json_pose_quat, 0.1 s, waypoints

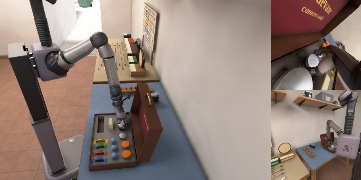R 305 -485 69, -3 -2 -100, -18 -98 3, 45, tips 13 10 105, 20 68 106, 5 68 106, -8 36 47. Base. Camera -44 -1129 803, 46 69 -56, 85 -53 4
{"arm": {"position": [0.305, -0.485, 0.069], "rotation": [0.013, 0.996, -0.088, -0.015], "gripper": 0.045, "thumb": [0.013, 0.010, 0.105], "index": [0.020, 0.068, 0.106], "middle": [0.005, 0.068, 0.106], "ring": [-0.008, 0.036, 0.047]}, "base": [0.000, 0.000, 0.000]}

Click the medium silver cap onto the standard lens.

{"arm": {"position": [0.304, -0.485, 0.069], "rotation": [0.010, 0.996, -0.088, -0.017], "gripper": 0.054, "thumb": [0.013, 0.005, 0.105], "index": [0.020, 0.073, 0.106], "middle": [0.005, 0.073, 0.106], "ring": [-0.008, 0.035, 0.049]}}
